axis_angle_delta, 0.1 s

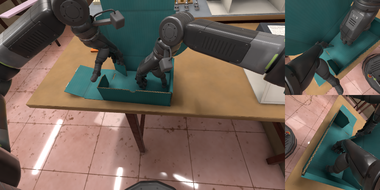R 502 141 805, 3 -21 -98, -12 97 -21, 61, tips 15 9 124, 21 86 125, 4 84 125, -13 85 122, -28 87 110. L 451 280 878, -41 -1 -91, -91 -2 41, 96, tips 15 36 106, 21 -129 107, 5 -131 107, -13 -131 104, -31 -125 83. Base. Head 21 41. Camera 186 31 1202, 53 27 -80, 35 -93 -8

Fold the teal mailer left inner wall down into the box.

right position: 0.0 -0.1 -0.8; rotation: -0.99 -0.14 -0.01 1.5; gripper: 6.6; thumb: 0.0 0.0 0.0; index: 0.0 1.0 0.0; middle: 0.0 0.0 0.0; ring: 0.0 0.0 0.0; little: 0.0 0.0 0.0
left position: -1.7 3.1 2.2; rotation: -0.03 -0.42 -0.91 12.8; gripper: 9.6; thumb: 0.0 0.0 0.0; index: 0.0 0.0 0.0; middle: 0.0 0.0 0.0; ring: 0.0 0.0 0.0; little: 0.0 -0.1 0.0
base: 0.0 0.0 0.0
head: -0.1 0.0
